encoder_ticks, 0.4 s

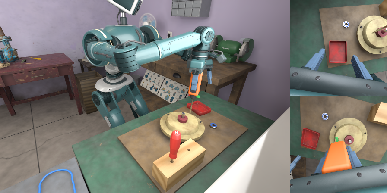R joints 93 20 -79 78 -90 102 50, 523 -81 995, 2 0 -100, 14 -99 0, 42. L joints 63 37 -54 109 -116 89 21, 507 109 939, 36 -28 -89, -62 -78 0, 72. Torso joints 340. Base. Camera 709 -710 1272, -52 71 -48, 80 59 1
3108,2280,1155,2936,1019,3211,2614,42,2760,2465,1438,3285,724,3062,2287,72,340,0,0,2048

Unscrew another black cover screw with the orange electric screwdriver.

3130,2413,1128,3227,1103,3187,2782,32,2762,2465,1439,3286,725,3064,2288,72,339,0,0,2048
